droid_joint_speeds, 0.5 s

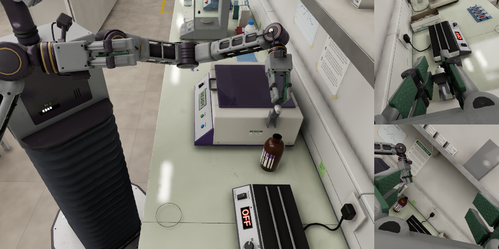R joints 70 26 -37 128 -118 58 4, 452 90 573, 43 90 -7, 84 -37 41, 112. L joints 18 63 15 83 -78 84 -51, 601 559 286, 58 -59 -56, -71 -71 1, 24. Torso joints 414. Camera 935 -201 857, -54 51 -67, 69 72 -1

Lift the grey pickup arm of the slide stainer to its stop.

[-0.01, 0.01, 0.01, 0.00, 0.01, 0.00, -0.01, 0.00, 0.02, 0.00, -0.02, 0.00, 0.00, 0.00, 0.01, 0.44, 0.000]
